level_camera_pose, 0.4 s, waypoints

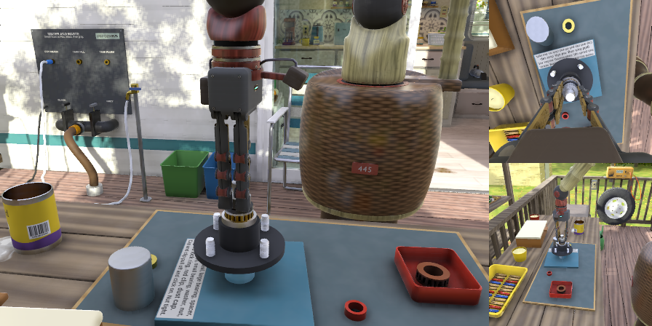R -10 231 528, 0 100 0, 26 0 96, 31. Camera 400, 0 34 94, 100 1 0
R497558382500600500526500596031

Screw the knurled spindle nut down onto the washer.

R497557382500600500527500596047
